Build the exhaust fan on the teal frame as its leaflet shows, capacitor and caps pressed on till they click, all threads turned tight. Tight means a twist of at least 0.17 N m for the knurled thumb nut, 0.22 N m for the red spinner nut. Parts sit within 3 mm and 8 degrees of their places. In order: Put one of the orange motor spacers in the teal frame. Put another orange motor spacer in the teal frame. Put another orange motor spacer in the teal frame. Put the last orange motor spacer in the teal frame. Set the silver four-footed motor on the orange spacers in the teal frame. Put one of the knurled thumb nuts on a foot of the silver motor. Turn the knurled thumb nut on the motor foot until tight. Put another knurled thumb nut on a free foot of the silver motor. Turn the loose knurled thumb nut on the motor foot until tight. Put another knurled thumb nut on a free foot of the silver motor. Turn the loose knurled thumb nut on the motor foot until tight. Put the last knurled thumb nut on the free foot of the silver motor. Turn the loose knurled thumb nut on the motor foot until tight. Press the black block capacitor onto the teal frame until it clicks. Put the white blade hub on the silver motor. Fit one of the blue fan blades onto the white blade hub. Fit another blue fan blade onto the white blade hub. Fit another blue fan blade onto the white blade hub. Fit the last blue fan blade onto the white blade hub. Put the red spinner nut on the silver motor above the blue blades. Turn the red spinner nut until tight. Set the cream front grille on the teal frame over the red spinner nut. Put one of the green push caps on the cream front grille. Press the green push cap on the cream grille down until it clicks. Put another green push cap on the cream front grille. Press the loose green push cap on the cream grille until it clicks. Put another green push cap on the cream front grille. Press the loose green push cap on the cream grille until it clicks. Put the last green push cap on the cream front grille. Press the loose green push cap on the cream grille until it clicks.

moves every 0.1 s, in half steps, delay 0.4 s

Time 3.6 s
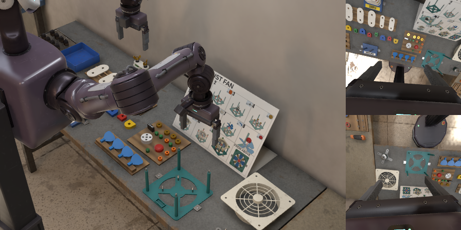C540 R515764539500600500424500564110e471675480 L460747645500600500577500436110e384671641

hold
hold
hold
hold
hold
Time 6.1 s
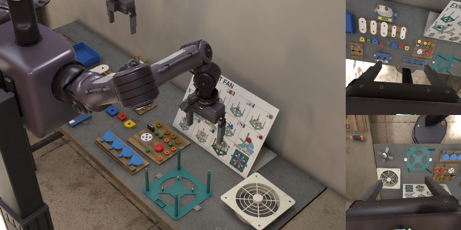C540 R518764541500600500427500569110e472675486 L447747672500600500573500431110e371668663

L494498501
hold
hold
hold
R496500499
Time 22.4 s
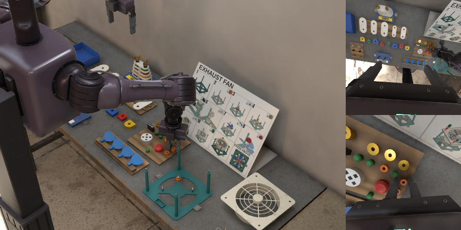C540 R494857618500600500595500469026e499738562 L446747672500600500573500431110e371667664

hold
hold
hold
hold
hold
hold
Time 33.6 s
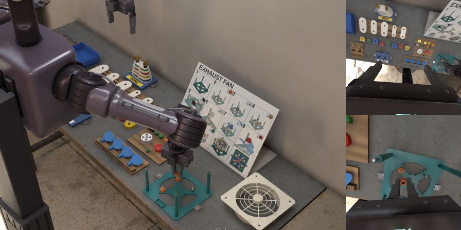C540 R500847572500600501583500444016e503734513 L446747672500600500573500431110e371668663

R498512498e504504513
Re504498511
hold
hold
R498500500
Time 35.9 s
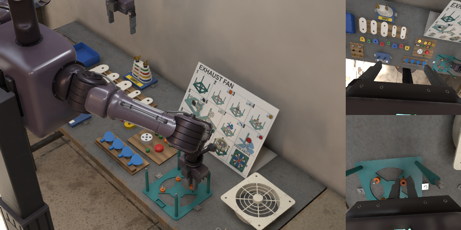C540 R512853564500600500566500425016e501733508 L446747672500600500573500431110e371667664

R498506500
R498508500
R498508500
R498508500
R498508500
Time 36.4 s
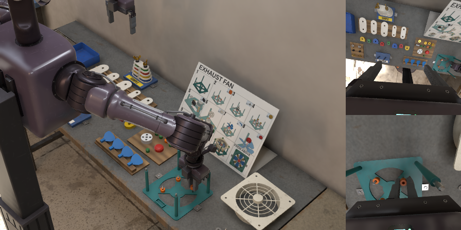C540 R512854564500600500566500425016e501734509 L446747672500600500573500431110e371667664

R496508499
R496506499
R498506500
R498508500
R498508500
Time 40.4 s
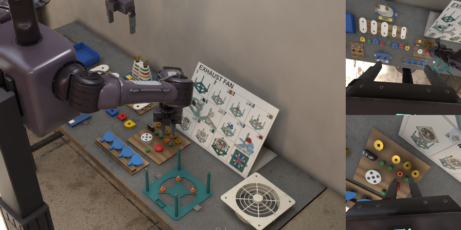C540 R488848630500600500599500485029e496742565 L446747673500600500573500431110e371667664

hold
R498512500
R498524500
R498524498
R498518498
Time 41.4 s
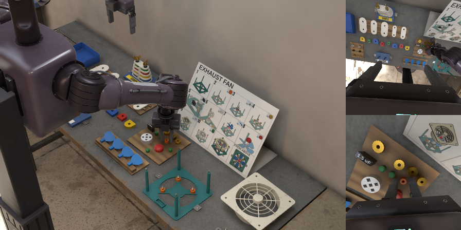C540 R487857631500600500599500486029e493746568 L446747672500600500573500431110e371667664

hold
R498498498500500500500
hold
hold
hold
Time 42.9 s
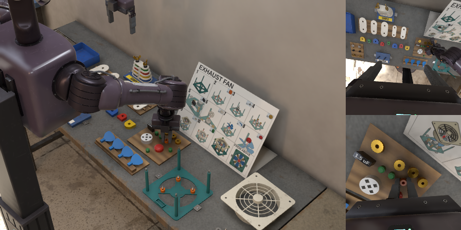C540 R487858631500600500599500487016e492747569 L446747672500600500573500431110e371667664

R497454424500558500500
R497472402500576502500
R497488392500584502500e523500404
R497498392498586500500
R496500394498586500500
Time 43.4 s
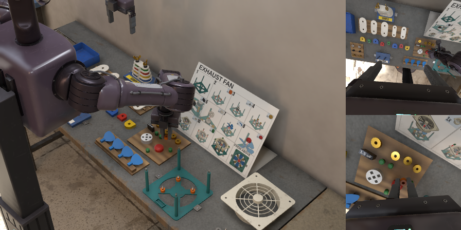C540 R487847624500600501595500468016e498743561 L446747673500600500573500431110e371667664

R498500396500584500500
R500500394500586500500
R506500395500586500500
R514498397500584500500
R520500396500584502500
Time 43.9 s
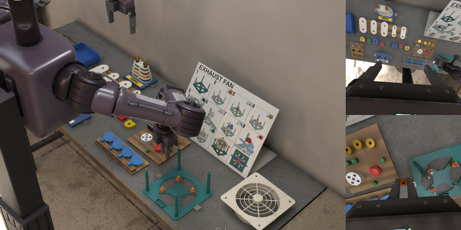C540 R487845595500600500543500410016e503742533 L446747672500600500573500431110e371668663

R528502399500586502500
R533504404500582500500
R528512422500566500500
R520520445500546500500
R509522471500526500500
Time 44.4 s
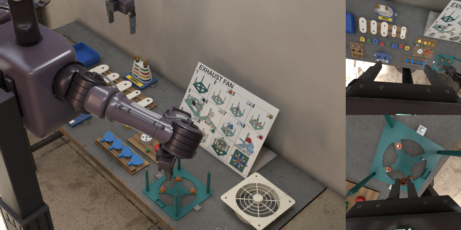C540 R491845566500600500463500407016e499736505 L446747672500600500573500431110e371668664

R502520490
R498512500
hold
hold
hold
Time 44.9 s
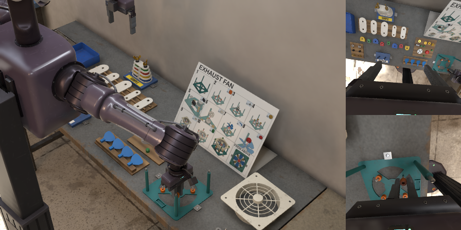C540 R497850550500600500425500434016e495730493 L446747672500600500573500431110e371668664

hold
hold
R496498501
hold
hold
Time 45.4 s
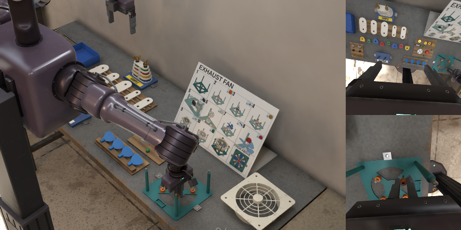C540 R497851550500600500425500434016e495731494 L446747672500600500573500431110e371668664

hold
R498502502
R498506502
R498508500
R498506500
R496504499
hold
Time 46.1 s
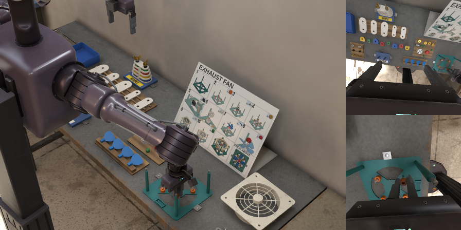C540 R497851550500600500425500434016e495731494 L446747672500600500573500431110e371668664

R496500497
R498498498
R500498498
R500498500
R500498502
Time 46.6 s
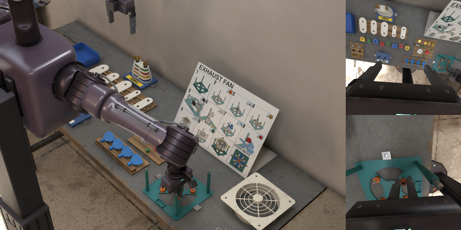C540 R497853550500600500425500434016e495732495 L446747672500600500573500431110e371668664

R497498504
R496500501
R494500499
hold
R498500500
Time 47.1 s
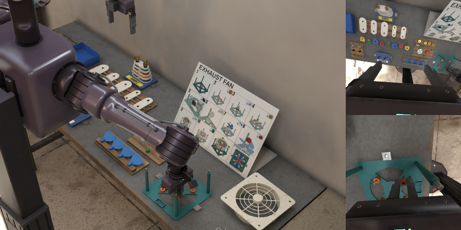C540 R497853550500600500425500434016e495732495 L446747672500600500573500431110e371668664

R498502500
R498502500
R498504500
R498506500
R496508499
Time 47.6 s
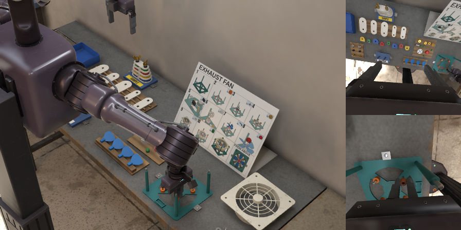C540 R497853550500600500425500434016e495732495 L446747672500600500573500431110e371668664

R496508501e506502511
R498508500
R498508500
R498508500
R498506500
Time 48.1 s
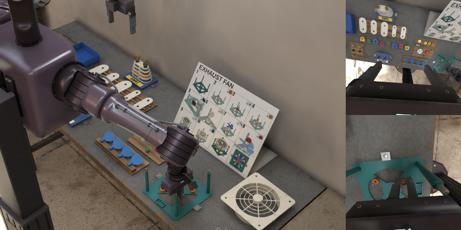C540 R497855550500600500425500434016e495733496 L446747672500600500573500431110e371668664

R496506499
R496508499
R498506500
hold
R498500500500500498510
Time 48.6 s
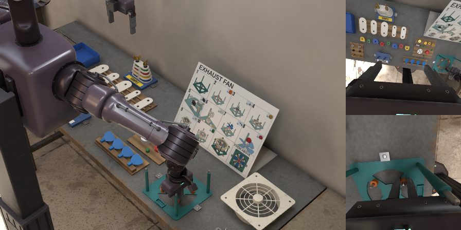C540 R497858550500600500425500434016e496734497 L446747672500600500573500431110e371667664

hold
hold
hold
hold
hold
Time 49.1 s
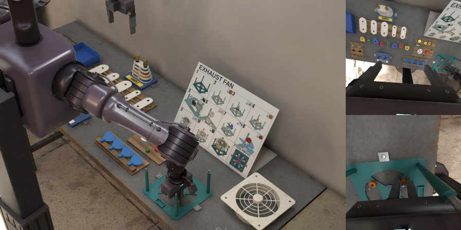C540 R497859550500600500425500433016e496735498 L446747672500600500573500431110e371667664

hold
hold
R498482500
R498462500500500500540
R498438500
R498414500
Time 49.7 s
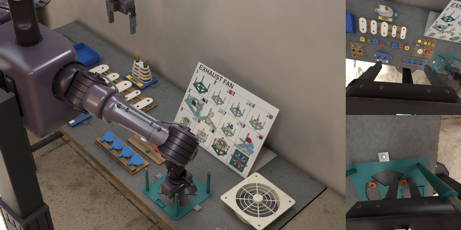C540 R497859550500600500425500433026e496735498 L446747672500600500573500431110e371668664

R501392496
R508386489498498500500
R531406463498490500500
R556436437500484502500
R573468417500480502500
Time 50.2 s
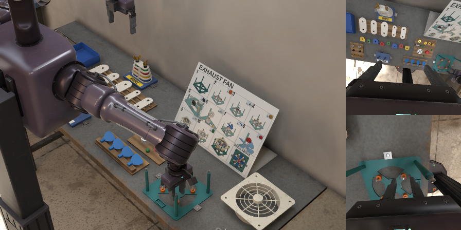C540 R497846550500600501425501433042e494728492 L446747672500600500573500431110e371667664

R581490409500478500500
R583498407500478500500
R583498409500478500500
R581500410500478498500e495500495
R576508414500478498500e506514503
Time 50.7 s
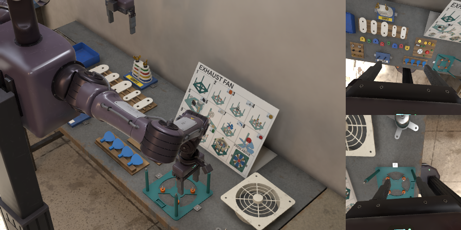C540 R509825538500600500433500426066e485715480 L446747672500600500573500431110e371667664

R556534437500484498500
R533558463498490498500
R511556482
R501538496
R494518501500500500500
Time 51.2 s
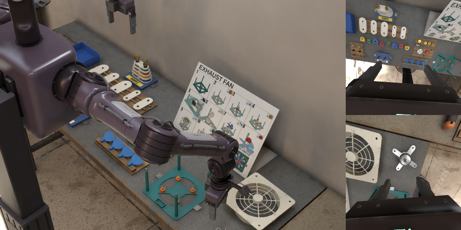C540 R532826513500600500450500414066e482712478 L446747672500600500573500431110e371668664

R494504501
hold
hold
R498514500
R500530500
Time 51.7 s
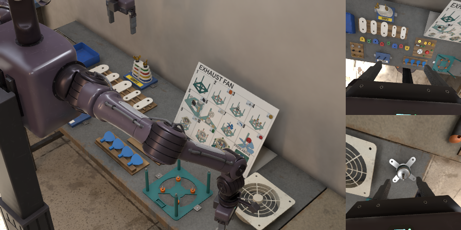C540 R537838507500600500454500411066e487717482 L446747672500600500573500431110e371667664

R500546500
R498554500
R496548499
R496536499
R496524499
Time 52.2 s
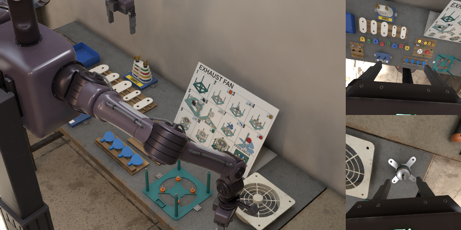C540 R536842507500600500454500411066e488719484 L446747672500600500573500431110e371667664

R498516500
R498510500
R498506500
hold
hold
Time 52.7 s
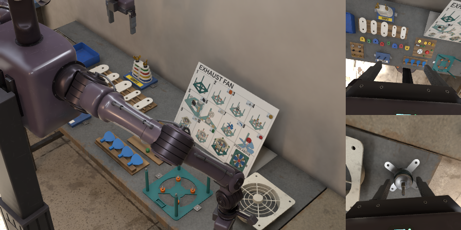C540 R537854507500600500454500411066e492725489 L446747672500600500573500431110e371667664

R498496502500498500471
hold
R498498500
hold
hold
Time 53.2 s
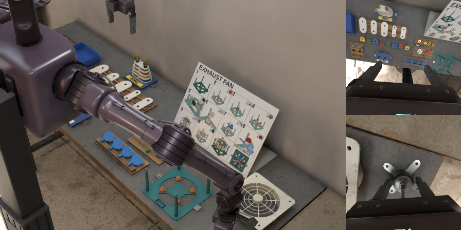C540 R537856507500600500454500411066e493727490 L446747672500600500573500431110e371667664

R496498499
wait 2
R496484499
R495466503
R494444511500502498500
R485434526500506500500
R473438548500510500500
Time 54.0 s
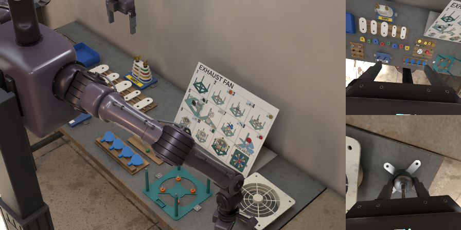C540 R537856507500600500455500411051e493727490 L446747672500600500573500431110e371667664

R463454571500512500500
R461474583500512500500
R461490585500514500500
R457496586500514500500
R455496585502514500500
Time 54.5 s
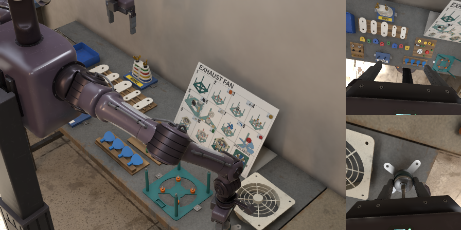C540 R534843513500600500451500413051e489720484 L446747672500600500573500431110e371667664

R451496583502514500500
R447496580500514500500
R440496577500514500500
R437496572500514500500
R432498565500514500500
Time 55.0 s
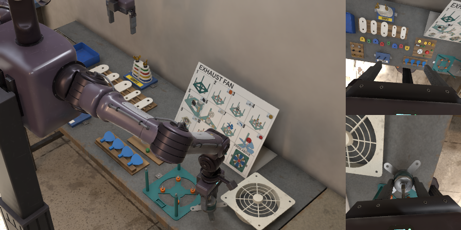C540 R523840536500600500440500420051e492723488 L447747672500600500573500431110e371667664

R429502557500512500500
R440510544502510500500e514522535
R454518533502508500500
R477520518
R491518505
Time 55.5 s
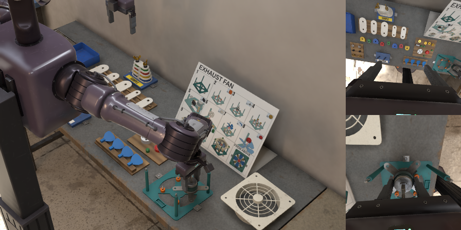C540 R507841557500600500429500429051e496729496 L446747672500600500573500431110e371667664

R498508498
R496500499
hold
hold
hold
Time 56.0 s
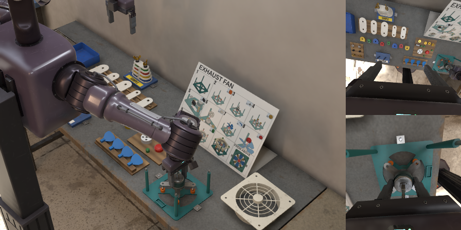C540 R498846565500600500425500433051e498734502 L446747672500600500573500431110e371667664

R498500500
R498504500
R496506499
R496504499498500500500
hold
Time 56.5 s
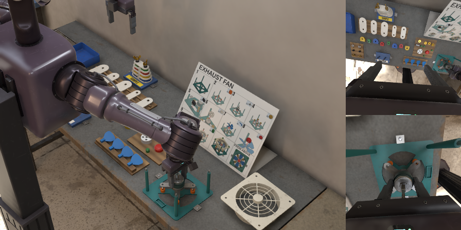C540 R498847564500600500426500433051e498735502 L446747672500600500573500431110e371667664

R496496499
hold
R498496498
R500496500
hold
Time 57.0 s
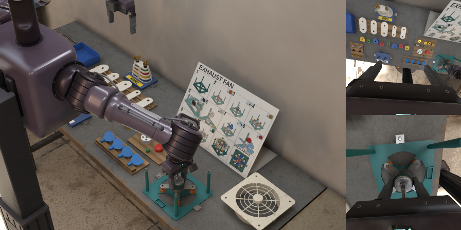C540 R498848564500600500426500433051e499736503 L446747672500600500573500431110e371667664

R497496504
R495496503
R494496501
R494496499
R496498497
R498498498
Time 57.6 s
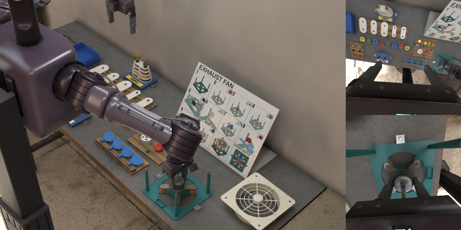C540 R498849565500600500426500433051e499736503 L446747672500600500573500431110e371667664

R498500500
R498502500
R498504500
R496504499
R496504499
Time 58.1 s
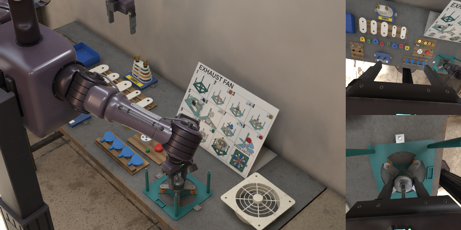C540 R498849564500600500426500433051e499736503 L446747672500600500573500431110e371667664

R496504499
R498502500
R498500500500500500510
R498498500500502500509
hold
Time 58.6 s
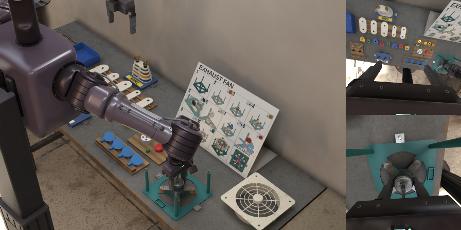C540 R498851564500600500426500433051e499737504 L446747672500600500573500431110e371667664

R498498498500500500500
hold
hold
hold
hold
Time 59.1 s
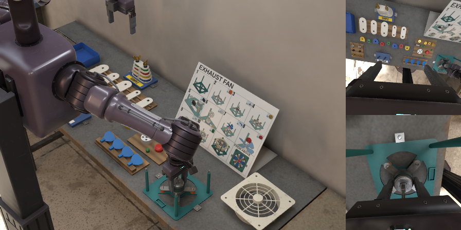C540 R498852565500600500425500434060e499737504 L446747672500600500573500431110e371667664

R496482501
R496462501500498500500
R494436509500490500500
R488420522500478500500
R475432548500452498500
R463452575500426498475
